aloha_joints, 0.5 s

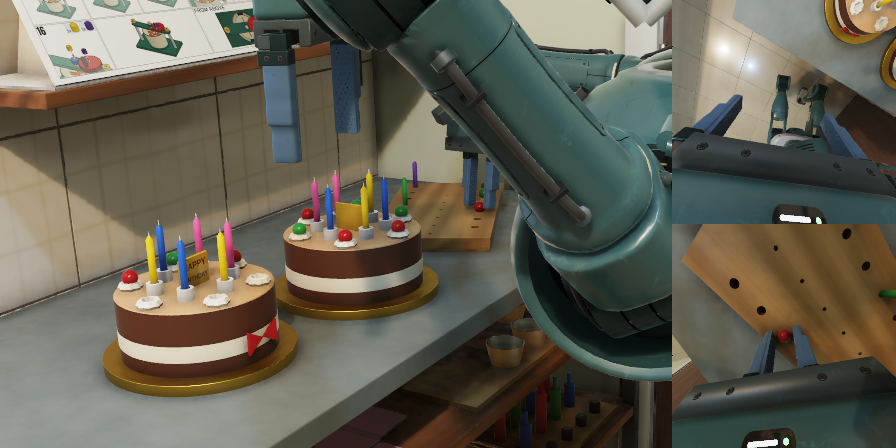R joints 101 90 -95 83 97 -93 -77, 376 -569 40, 5 13 -99, 94 -34 0, 26. L joints 155 43 -112 110 141 -100 62, 307 173 287, 0 0 -100, 0 -100 0, 110. Torso joints 281. Base. Camera -16 891 427, 39 -88 -27, -92 -38 -6
[2.702, 0.747, -1.948, 1.916, 2.458, -1.737, 1.083, 1.00, 1.760, 1.566, -1.665, 1.442, 1.696, -1.631, -1.336, 0.23, 0.281, 0.000, 0.000, 0.000]

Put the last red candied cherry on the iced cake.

[2.702, 0.748, -1.948, 1.916, 2.458, -1.737, 1.084, 1.00, 1.752, 1.564, -1.669, 1.439, 1.701, -1.619, -1.337, 0.21, 0.281, 0.000, 0.000, 0.000]
